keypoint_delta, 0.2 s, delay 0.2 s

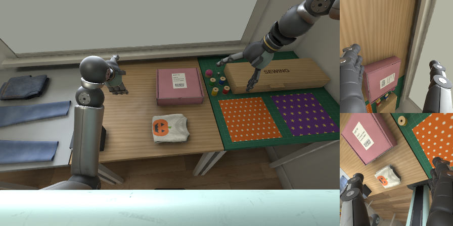R 258 428 455, -32 94 15, 84 35 -42, 126, tips 0 -76 145, 23 74 147, 0 74 147, -23 74 146. L -219 468 490, -5 73 68, -7 -68 73, 126, tips 0 76 145, 23 -74 147, 0 -74 147, -23 -74 147. Base. Head 0 57. Camera 703, 0 84 54, 100 0 0

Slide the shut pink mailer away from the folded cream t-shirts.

R500500500t500500499i500499499m500501499r500500500 L470499497498492502497498507t500500500i500500500m500500500r500501500 B500500500
